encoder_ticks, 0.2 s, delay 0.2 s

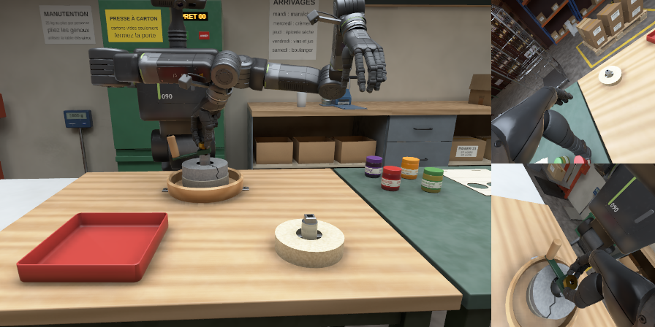R joints 94 -10 -91 67 121 -112 -126, 344 87 143, 0 1 -100, -87 -49 0, 22, tips 16 28 124, 24 65 125, 6 66 125, -10 43 56, -22 42 51. L joints 62 73 -21 100 75 -94 15, 452 463 298, 0 0 -100, -100 0 0, 96, tips 15 12 123, 21 -106 124, 4 -106 125, -13 -107 122, -28 -104 102. Torso joints 278. Camera 1224 105 326, -96 11 -27, 11 99 0
3122,1931,1008,2815,3429,773,614,22,16,28,124,24,65,125,6,66,125,-10,43,56,-22,42,51,2755,2884,1810,3180,2902,974,2219,96,15,12,123,21,-106,124,4,-106,125,-13,-107,122,-28,-104,102,278

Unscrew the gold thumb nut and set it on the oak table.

3135,1913,991,2808,3427,758,569,7,13,45,119,22,56,122,6,58,122,-10,43,56,-21,42,51,2755,2884,1810,3181,2903,974,2219,96,15,12,123,21,-106,124,4,-106,125,-13,-107,122,-28,-104,102,278
